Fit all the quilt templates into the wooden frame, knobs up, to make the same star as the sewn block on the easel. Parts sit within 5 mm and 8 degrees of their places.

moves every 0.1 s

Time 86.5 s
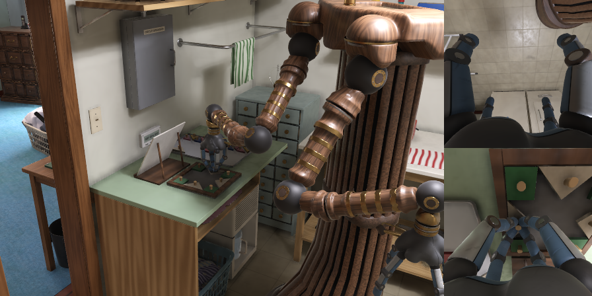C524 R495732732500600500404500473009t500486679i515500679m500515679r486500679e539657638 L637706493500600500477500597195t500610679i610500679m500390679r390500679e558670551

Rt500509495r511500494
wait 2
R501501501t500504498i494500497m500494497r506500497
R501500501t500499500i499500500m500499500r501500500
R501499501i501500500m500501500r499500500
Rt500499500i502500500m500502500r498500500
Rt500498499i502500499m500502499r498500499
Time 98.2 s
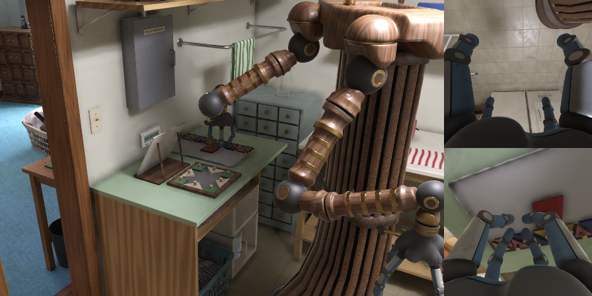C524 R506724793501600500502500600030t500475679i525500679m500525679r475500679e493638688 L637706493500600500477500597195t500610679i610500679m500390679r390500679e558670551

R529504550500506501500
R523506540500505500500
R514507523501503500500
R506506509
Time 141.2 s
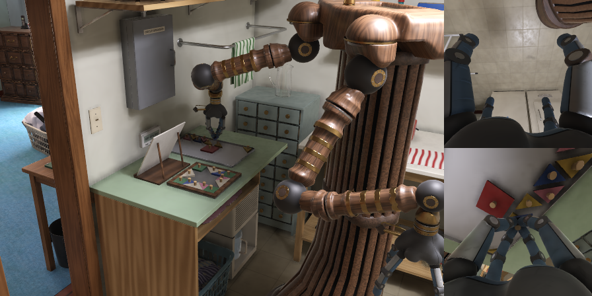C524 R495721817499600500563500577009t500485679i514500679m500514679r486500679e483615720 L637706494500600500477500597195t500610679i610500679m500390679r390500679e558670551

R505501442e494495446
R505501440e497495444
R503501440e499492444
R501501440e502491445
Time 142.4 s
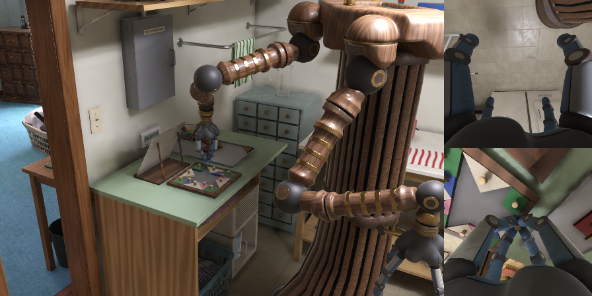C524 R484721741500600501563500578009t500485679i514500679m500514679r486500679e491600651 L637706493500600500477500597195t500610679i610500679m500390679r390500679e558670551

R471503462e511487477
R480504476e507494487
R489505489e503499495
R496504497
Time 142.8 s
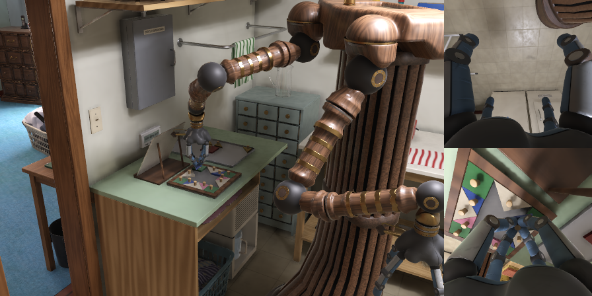C524 R474723729500600500563500578009t500485679i514500679m500514679r486500679e495597644 L637706493500600500477500597195t500610679i610500679m500390679r390500679e558670551

hold
R501501501
hold
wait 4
R502501502
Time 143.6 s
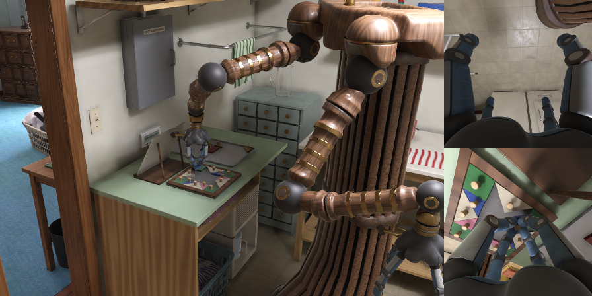C524 R474723729500600500563500578009t500485679i514500679m500514679r486500679e495598644 L637706493500600500477500597195t500610679i610500679m500390679r390500679e558670551

hold
hold
hold
R501505501
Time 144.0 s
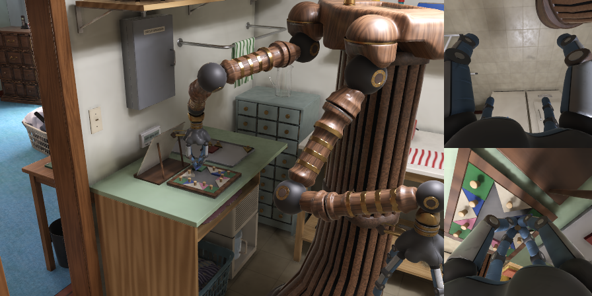C524 R474723729500600500563500578009t500485679i514500679m500514679r486500679e495598644 L637706493500600500477500597195t500610679i610500679m500390679r390500679e558670551

R501511502
R501513502
R501513501t500508495m499488494r512501494
R501511501
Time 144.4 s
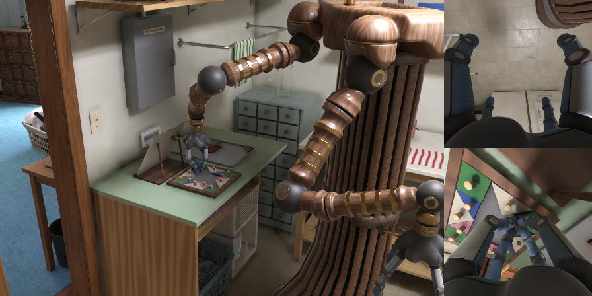C524 R474728730500600500563500578009t500485679i514500679m500514679r486500679e495601645 L637706493500600500477500597195t500610679i610500679m500390679r390500679e558670551

R501509501
R500506501e498500503
R499505502
R498504503
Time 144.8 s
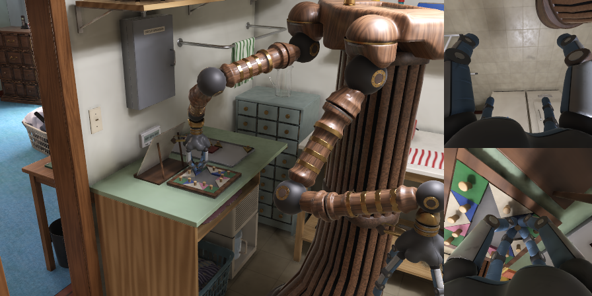C524 R474731730500600500563500578009t500485678i514500679m500514679r486500679e494603646 L637706493500600500477500597195t500610679i610500679m500390679r390500679e558670551

R499504504
hold
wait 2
Rt500504498i494500497m500494497r506501497
R501500501t500501500i499500500m500499500r501500500
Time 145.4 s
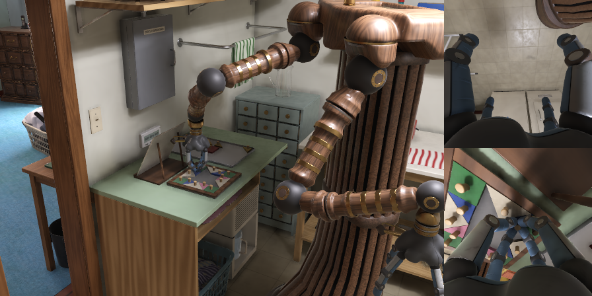C524 R473731731500600500563500578009t500485678i514500679m500514679r485500679e494603647 L637706493500600500477500597195t500610679i610500679m500390679r390500679e558670551

R501499501t500499500i501500500m500501500r499500500
Rt500499500i501500500m500502500r498500500
Rt500498499i502500499m500502499r498500499
R501500500t500497499i503500499m500503499r497500499
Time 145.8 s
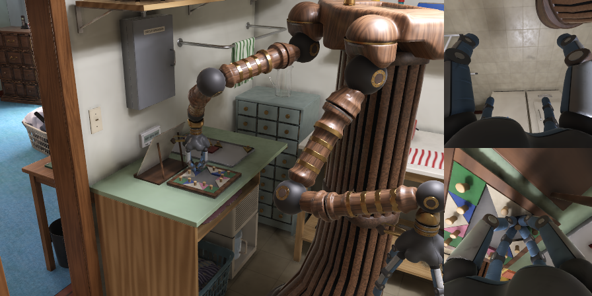C524 R473731731500600500563500578014t500483679i516499679m500516679r483500679e494603647 L637706493500600500477500597195t500610679i610500679m500390679r390500679e558670551

R501499500t500492500i510500500m500509500r491500500
R501499501
R501495501
R501490501i502501500r498500500
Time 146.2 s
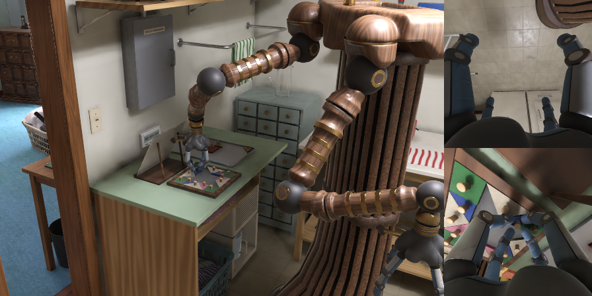C524 R473730731500600500563500578029t500475679i525499679m500524679r475500679e494602647 L637706493500600500477500597195t500610679i610500679m500390679r390500679e558670551

R505485501500497500500
R511484505500492500500
R516490522500481500500
R517497541500471500500e493523521
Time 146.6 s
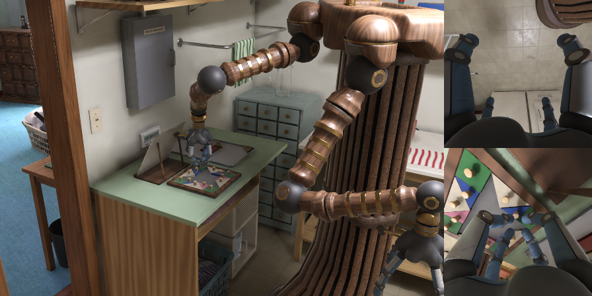C524 R477723734500600500551500586030t500475679i525500679m500525679r475500679e494602646 L637707493500600500477500597195t500610679i610500679m500390679r390500679e558670551

R514501556500465500500e489531534
R509502564500464500500e488535544
R505502566500465500500e489534549
R504501565500466500500e490530552
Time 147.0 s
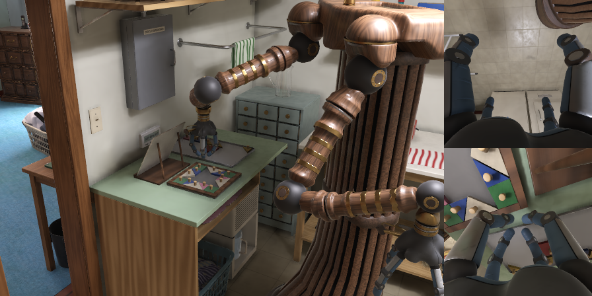C524 R481724761500600500500500600030t500475679i525500679m500525679r475500679e490616664 L637706493500600500477500597195t500610679i610500679m500390679r390500679e558670551

R503501565500468500500e492526554
R501501565500470500500e495524556
R499500565500473501500e497520557
R499501565501475501500e499516558
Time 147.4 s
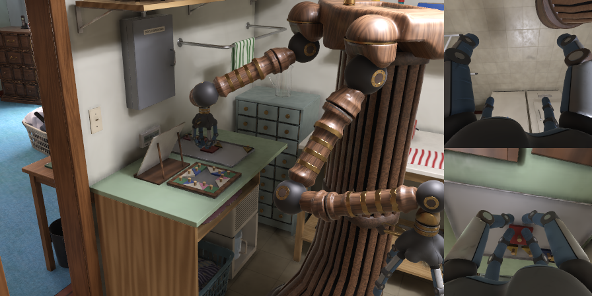C524 R482724785501600499459501591030t500475679i525500679m500525679r475500679e487627690 L637706493500600500477500597195t500610679i610500679m500390679r390500679e558670551

R498501565501477501500e501511559
R497500564501479501500e504508560
R496500564501481501500e506504561
R496501563501483501500e509501561
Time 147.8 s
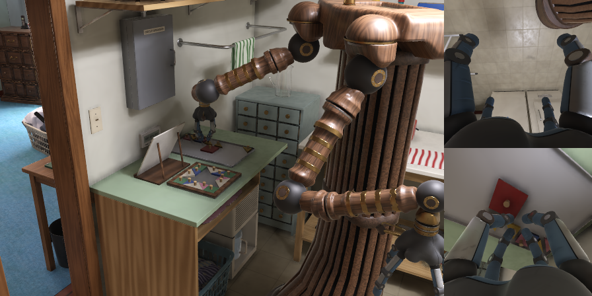C524 R481724817501600499428502570030t500475679i525500679m500525679r475500679e489631717 L637706493500600500477500597195t500610679i610500679m500390679r390500679e558670551

R496503556501486502500e511500555
R496505545501490502500e511499545
R497506527501495502500e508500526
R498505511e504501510
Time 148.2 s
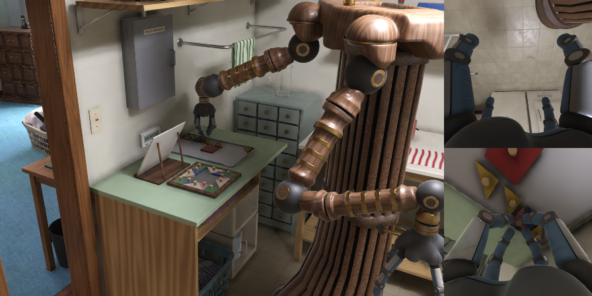C524 R480725836501600499418502558030t500475679i525500679m500525679r475500679e494631738 L637706494500600500477500597195t500610679i610500679m500390679r390500679e558670551

R499503502502500501500e500500500
R499501500e499500498
hold
hold
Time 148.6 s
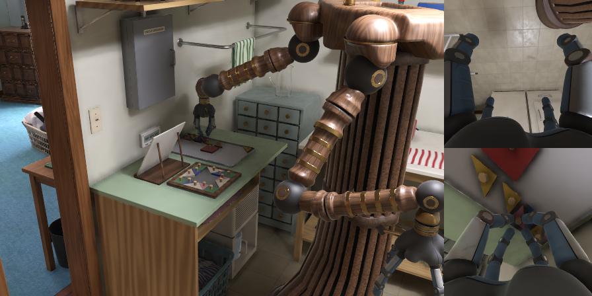C524 R479727838500600500418500557030t500475679i525500679m500525679r475500679e494631738 L637706494500600500477500597195t500610679i610500679m500390679r390500679e558670551

hold
hold
hold
R501500498
hold
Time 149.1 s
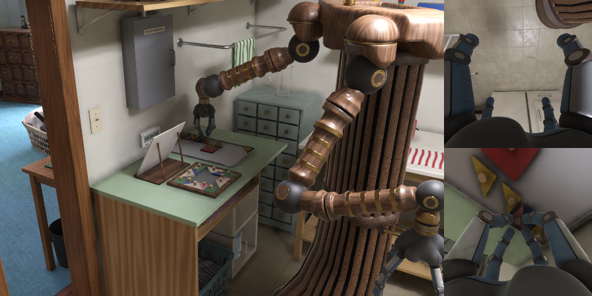C524 R479727837500600500418500558030t500475679i525500679m500525679r475500679e494631738 L637706494500600500477500597195t500610679i610500679m500390679r390500679e558670551

hold
hold
R501508500t500505500i495500500m500494500r505500500
R500515500
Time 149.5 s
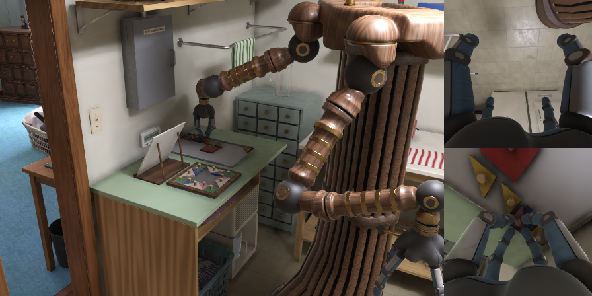C524 R479728837500600500418500558028t500476679i524500679m500524679r476500679e494631738 L637706494500600500477500597195t500610679i610500679m500390679r390500679e558670551

R501514500t500505500i495500500m500494500r505500500
R501509500t500505500i494500500m500493499r505500500
Rt500505500i494500500m500494499r505500500
R501502500t500505500i494500500m500494500r506500500
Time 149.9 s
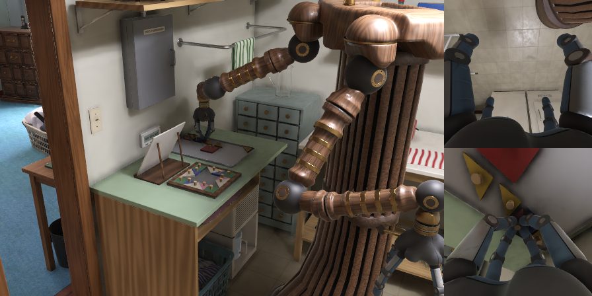C524 R479732837500600500418500557013t500484679i516500679m500516679r482500679e496634739 L637706494500600500477500597195t500610679i610500679m500390679r390500679e558670551

Rt500505500i494500500m500495500r506500500
Rt500500499i494500499m500500499r501500499
Rt500504498i495500497m500495497r505500497
R501499500t500507496i491500494m500490494r510500494
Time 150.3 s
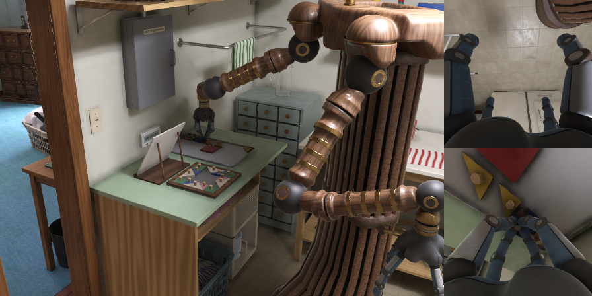C524 R479732837500600500418500558011t500485679i513500680m500515679r483500680e496634739 L637706494500600500477500597195t500610679i610500679m500390679r390500679e558670551

R501492500t500510495i488500492m500486492r515500492
R501483499
R502476494500501500500r513500493e490488490
R504474487500504500500m499487493
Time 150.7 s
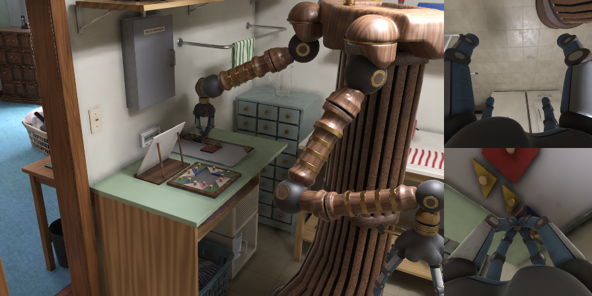C524 R479726836500600500419500558009t500486679i513500679m500514679r485500679e494631736 L637706494500600500477500597195t500610679i610500679m500390679r390500679e558670551

R507483471500510500500
R511495455500516500500e488500453
R512501442499520499500e489499443
R511501436499522499500e492497439
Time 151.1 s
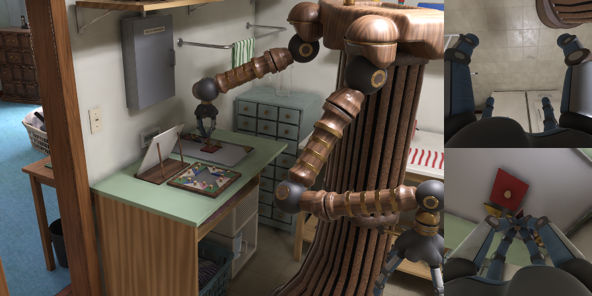C524 R483721815499600501436499577009t500486679i513500679m500514679r485500679e488629717 L637706494500600500477500597195t500610679i610500679m500390679r390500679e558670551

R510501435499523499500e495495437
R509501435499523499500e497491439
R505501434499523499500e500487440
R502501434499523499500e503484440
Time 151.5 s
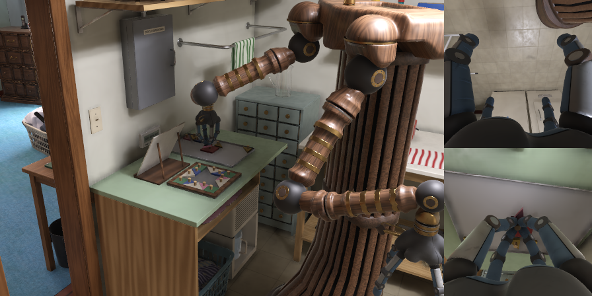C524 R485721790499600501462499593009t500486679i513500679m500514679r485500679e487626689 L637706493500600500477500597195t500610679i610500679m500390679r390500679e558670551

R499502434499523499500e505481442
R497502434499523500500e507478444
R493501435499523500500e509474446
R490501436499523499500e511472450
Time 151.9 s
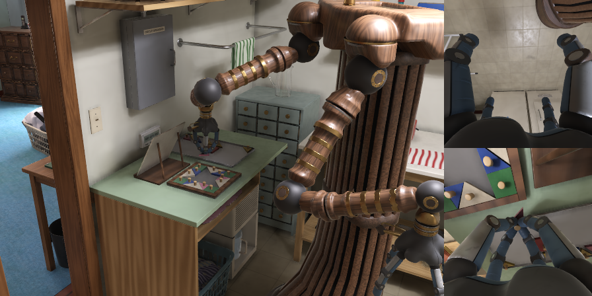C524 R483721758499600501501499600009t500486679i513500679m500514679r485500679e490617663 L637706493500600500477500597195t500610679i610500679m500390679r390500679e558670551

R486501436499522499500e513471453
R483501437499522500500
R479501439499523500500
R477501441499523500500m498488494
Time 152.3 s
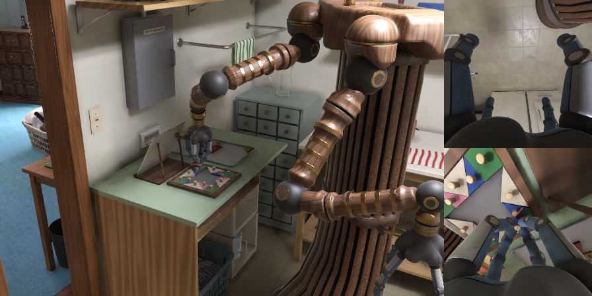C524 R476721734500600501531500595009t500486679i513500679m500514679r485500679e497604643 L637706493500600500477500597195t500610679i610500679m500390679r390500679e558670551

R476502447499521500500e513475474
R477503454499518500500e509477482
R483504470499512500500e506487489
R491505485499506500500
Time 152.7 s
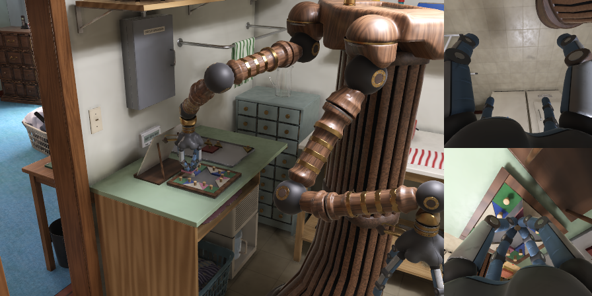C524 R466722713500600500555500583009t500486679i513500679m500514679r485500679e501596634 L637706493500600500477500597195t500610679i610500679m500390679r390500679e558670551

R497503496
hold
R501501501500500500500
R501501501
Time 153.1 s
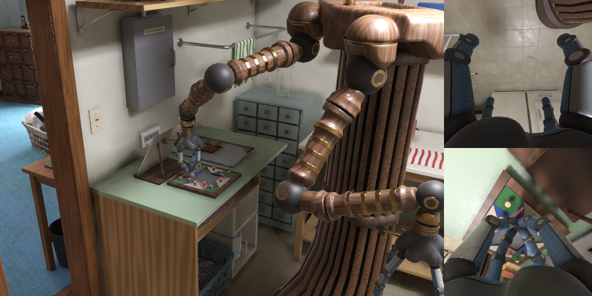C524 R465723712500600500556500583009t500486679i513500679m500514679r485500679e502596634 L637706493500600500477500597195t500610679i610500679m500390679r390500679e558670551

hold
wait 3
R501501502
R501501503
R501501502
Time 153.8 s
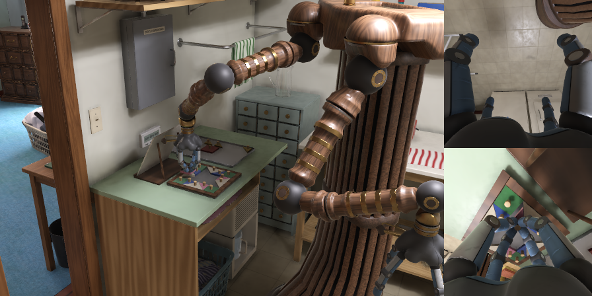C524 R465723713500600500556500583009t500486679i513500679m500514679r485500679e501596634 L637706493500600500477500597195t500610679i610500679m500390679r390500679e558670551

Ri489499494
hold
R501502501
R501506501
R501510501
